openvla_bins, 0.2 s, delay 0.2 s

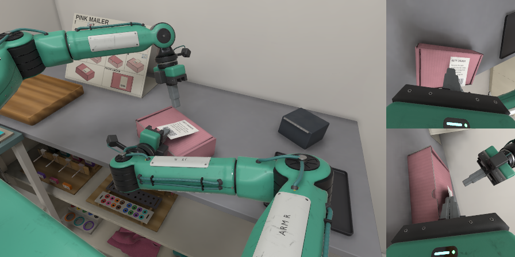R -84 14 759, 33 -42 85, 19 -85 -49, 0. L -56 -82 812, 18 91 38, 62 20 -76, 0. Base. Camera 1423, 4 -79 -61

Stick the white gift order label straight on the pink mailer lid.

128 128 128 128 128 128 0 139 145 128 128 128 128 0 128 128 128
